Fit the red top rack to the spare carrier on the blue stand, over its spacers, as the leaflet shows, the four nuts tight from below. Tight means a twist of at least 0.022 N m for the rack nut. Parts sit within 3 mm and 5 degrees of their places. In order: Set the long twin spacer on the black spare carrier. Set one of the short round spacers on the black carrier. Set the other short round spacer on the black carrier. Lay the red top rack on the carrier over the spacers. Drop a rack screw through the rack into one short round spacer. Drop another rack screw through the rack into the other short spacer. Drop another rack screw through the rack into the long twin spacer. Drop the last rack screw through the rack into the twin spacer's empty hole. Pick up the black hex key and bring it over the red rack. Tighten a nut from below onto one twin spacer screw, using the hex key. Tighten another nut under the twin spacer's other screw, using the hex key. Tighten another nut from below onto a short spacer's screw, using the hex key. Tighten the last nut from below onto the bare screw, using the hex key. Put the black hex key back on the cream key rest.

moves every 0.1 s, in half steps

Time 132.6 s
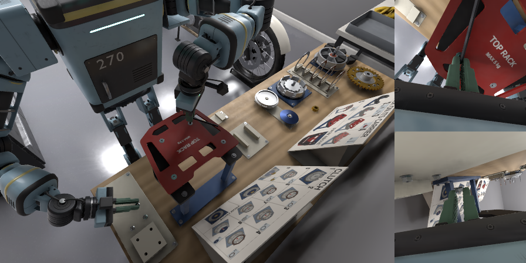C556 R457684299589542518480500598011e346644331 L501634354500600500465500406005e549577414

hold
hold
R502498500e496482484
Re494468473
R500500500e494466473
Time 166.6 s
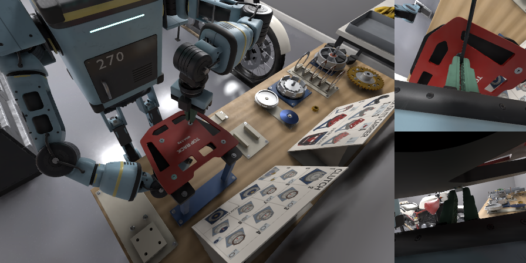C556 R501652353550455574583500444011e406642321 L501635354500600500585500447005e549586413

hold
R500498500
hold
R502500500500514500500
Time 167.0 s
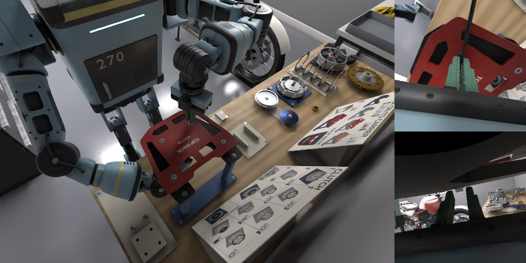C556 R501652353550455574583500444021e406642321 L501635354500600500585500447005e549586413

R504502497500536500500
R502500498500556500500e418534506
R502498498502568500500
R502500498502572500500
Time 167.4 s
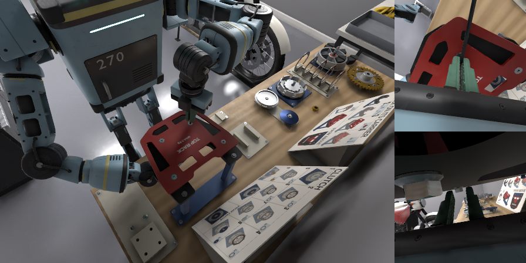C556 R502652353574455550556500417021e390649324 L501635354500600500585500447005e549586413

R501500496500572500500
R499500496500570500500
R499500496502564500500
R499500496502554502500
